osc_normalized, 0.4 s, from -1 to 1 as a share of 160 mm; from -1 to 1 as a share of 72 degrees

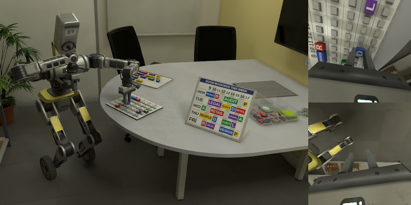R 329 -98 172, 0 0 -100, 97 -25 0, 35. L 470 202 54, 0 0 -100, 9 -100 0, 23. Base. Camera 1829 -867 896, -64 63 -44, 68 73 4

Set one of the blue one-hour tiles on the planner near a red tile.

[0.000, 0.000, 0.000, 0.000, 0.000, 0.000, 0.36, 0.003, 0.006, -0.142, -0.005, -0.005, -0.007, 1.00, 0.000, 0.000, 0.000]
